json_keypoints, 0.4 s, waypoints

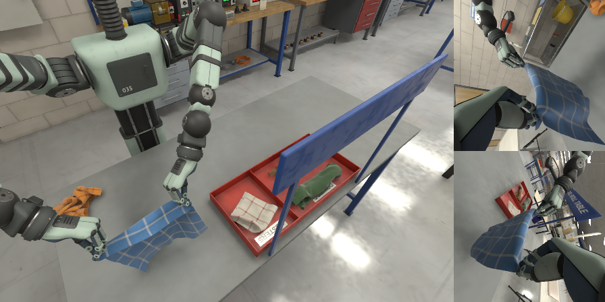R 589 -284 250, 34 -2 -94, 27 96 8, 0, tips 13 30 106, 18 42 105, 4 42 107, -11 38 102. L 587 -69 249, 34 -2 -94, -25 96 -11, 0, tips 12 -37 104, 20 -46 107, 4 -33 103, -10 -38 102. Base. Camera 922 -155 770, -58 39 -72, 57 82 -1
{"right": {"points": [548.2, -281.6, 362.5, 586.7, -293.4, 249.0, 592.1, -274.2, 250.5], "thumb": [13.2, 30.2, 106.0], "index": [17.6, 41.6, 105.3], "middle": [4.4, 41.5, 106.9], "ring": [-10.8, 37.7, 102.0]}, "left": {"points": [546.1, -66.6, 362.0, 584.3, -59.5, 248.0, 589.2, -78.8, 250.2], "thumb": [12.2, -37.4, 104.3], "index": [19.7, -46.1, 106.7], "middle": [3.7, -33.3, 102.8], "ring": [-10.4, -37.9, 102.5]}, "base": [0.0, 0.0, 0.000]}

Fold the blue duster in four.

{"right": {"points": [534.4, -281.7, 345.8, 572.6, -292.9, 232.2, 578.0, -273.7, 233.9], "thumb": [16.8, 64.7, 89.2], "index": [15.5, 22.4, 95.6], "middle": [4.4, 29.0, 99.7], "ring": [-10.8, 37.7, 101.9]}, "left": {"points": [532.7, -66.4, 346.1, 571.2, -59.1, 232.2, 576.2, -78.4, 234.4], "thumb": [16.7, -65.2, 88.9], "index": [15.3, -24.3, 96.4], "middle": [4.0, -29.8, 100.3], "ring": [-10.4, -37.8, 102.5]}, "base": [0.0, -0.1, 0.000]}
